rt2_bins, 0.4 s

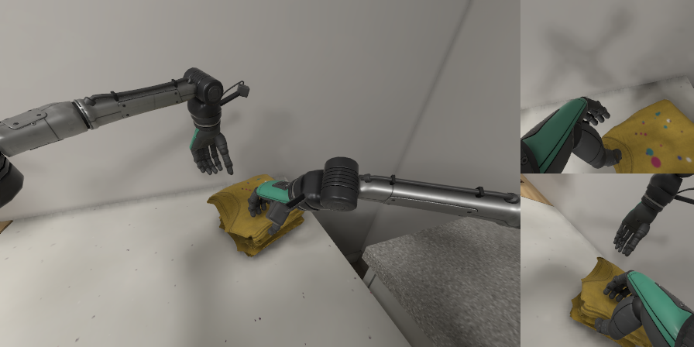R 502 -23 934, 12 17 -98, 79 58 19, 45, tips 15 17 125, 21 77 126, 4 77 126, -12 78 122, -28 80 109. L 641 81 992, -20 -31 -93, -75 -56 35, 59, tips 15 -10 125, 21 -84 126, 4 -84 126, -12 -85 122, -27 -87 109. Base. Head -2 22. Camera 173 -3 1270, 85 -3 -53, -3 -100 1

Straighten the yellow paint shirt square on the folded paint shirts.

0 131 131 125 124 134 128 100 128 124 128 128 132 128 128 132 128 128 132 128 128 132 128 128 128 128 128 128 128 98 128 128 128 128 128 128 128 128 128 128 128 128 128 128 128 128 128 128 128 128
